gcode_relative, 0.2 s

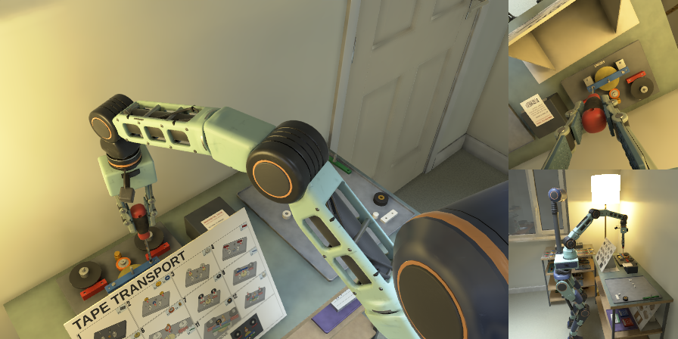R 617 172 249, 1 0 -100, 24 97 0, 31. Base. Camera -60 420 1056, 55 -46 -70, -65 -76 0

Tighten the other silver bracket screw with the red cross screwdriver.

G91 G1 X0.0 Y1.0 Z0.0 A-0.3 B0.0 C-13.6 S22.0
